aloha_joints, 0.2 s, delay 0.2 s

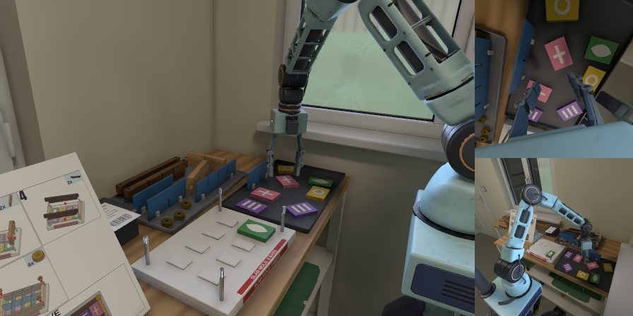R joints -4 36 -41 107 31 46 1, 457 -223 858, 2 -3 -100, -81 -59 0, 69. Torso joints 301. Base. Camera 128 668 1237, 45 -82 -35, -87 -49 2
[-0.077, 0.636, -0.709, 1.872, 0.549, 0.800, 0.023, 0.50, 0.301, 0.000, 0.000, 0.000]

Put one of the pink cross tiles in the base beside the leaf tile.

[0.124, 0.748, -0.634, 1.694, 0.555, 0.887, -0.185, 0.48, 0.302, 0.000, 0.000, 0.000]
